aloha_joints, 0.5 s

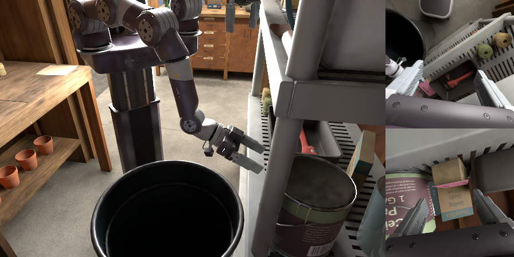R joints -17 77 12 73 -26 -49 8, 630 66 89, 71 57 -42, -62 78 0, 83. L joints 6 6 -7 126 0 55 -6, 350 222 393, 0 0 -100, 0 100 0, 94. Torso joints 944. Camera 1012 -427 583, -69 47 -55, 57 82 -1
[0.113, 0.106, -0.124, 2.205, 0.000, 0.955, -0.113, 1.00, -0.303, 1.342, 0.217, 1.273, -0.451, -0.859, 0.146, 0.88, 0.944]

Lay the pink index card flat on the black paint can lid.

[0.113, 0.104, -0.124, 2.207, 0.000, 0.954, -0.113, 1.00, -0.294, 1.537, 0.102, 1.033, -0.677, -0.746, 0.312, 0.88, 0.944]
